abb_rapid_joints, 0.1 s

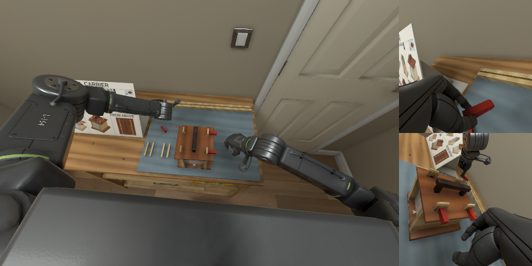R joints 21 50 -56 133 28 -64 30, 363 -99 192, -1 0 -100, 76 65 -1, 12, tips 12 22 105, 13 57 106, 5 36 62, -9 34 55, -18 33 50. L joints 78 34 -123 88 36 -67 147, 566 229 123, 22 -14 -97, -54 -84 0, 3, tips 13 -27 104, 14 -47 106, 6 -37 57, -8 -35 50, -18 -34 45. Torso joints 908. Base. Head 5 60. Camera 120 6 741, 50 4 -87, 9 -100 0
T_ROB_R: MoveAbsJ [21.2,50.4,-55.8,133.5,27.9,-64.4,29.7], vmax, fine, tool0;
T_ROB_R: g_MoveTo 11.6;
T_ROB_R: Set_thumb [12.5,22.3,104.7];
T_ROB_R: Set_index [12.5,56.5,105.7];
T_ROB_R: Set_middle [5.2,36.4,62.3];
T_ROB_R: Set_ring [-8.5,33.9,55.3];
T_ROB_R: Set_little [-17.6,32.9,49.5];
T_ROB_L: MoveAbsJ [78.3,33.7,-122.6,88.1,35.6,-66.5,147.4], vmax, fine, tool0;
T_ROB_L: g_MoveTo 2.6;
T_ROB_L: Set_thumb [12.6,-26.7,104.2];
T_ROB_L: Set_index [13.8,-47.1,105.9];
T_ROB_L: Set_middle [5.6,-36.7,56.8];
T_ROB_L: Set_ring [-8.1,-34.6,50.3];
T_ROB_L: Set_little [-17.9,-34.2,45.5];
Set_torso [907.5];
Set_base [0.0,0.0,0.0];
Set_head [5.0,59.9];

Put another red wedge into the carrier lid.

T_ROB_R: MoveAbsJ [21.2,50.4,-55.8,133.5,27.9,-64.5,29.7], vmax, fine, tool0;
T_ROB_R: g_MoveTo 12.0;
T_ROB_R: Set_thumb [12.3,22.3,104.7];
T_ROB_R: Set_index [12.8,57.0,105.7];
T_ROB_R: Set_middle [5.2,36.5,62.6];
T_ROB_R: Set_ring [-8.6,33.9,55.4];
T_ROB_R: Set_little [-18.1,33.2,49.2];
T_ROB_L: MoveAbsJ [82.9,43.0,-123.3,102.9,27.4,-61.6,136.5], vmax, fine, tool0;
T_ROB_L: g_MoveTo 0.1;
T_ROB_L: Set_thumb [13.5,-35.1,102.5];
T_ROB_L: Set_index [14.8,-38.0,102.8];
T_ROB_L: Set_middle [5.6,-37.5,55.0];
T_ROB_L: Set_ring [-8.1,-35.6,48.3];
T_ROB_L: Set_little [-17.9,-34.2,44.5];
